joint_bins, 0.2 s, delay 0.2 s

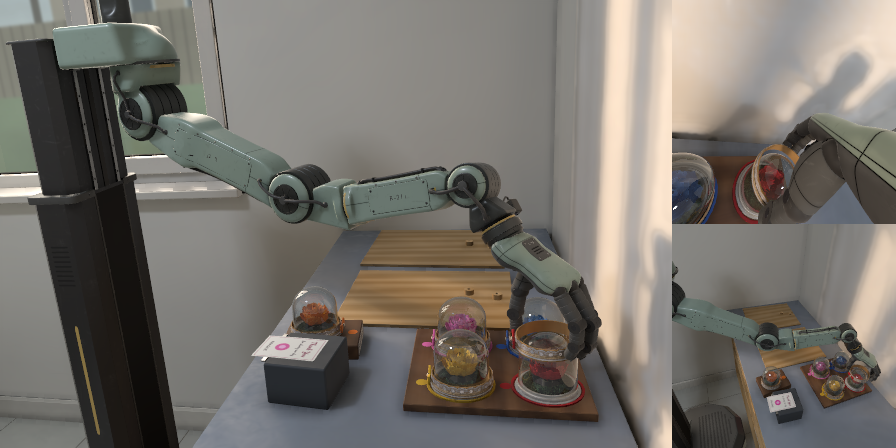R joints 20 61 41 -10 -66 17, 866 -295 111, 0 0 -100, 81 -58 0, 95, tips 20 -1 149, 27 113 150, 6 114 150, -16 109 145. Torso joints 576. Base. Camera 750 -1186 550, -22 94 -27, 97 21 -8

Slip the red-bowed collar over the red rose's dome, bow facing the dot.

128 128 118 127 138 130 207 128 128 128 128 128 128 128 128 128 128 128 128 128 128 128 128
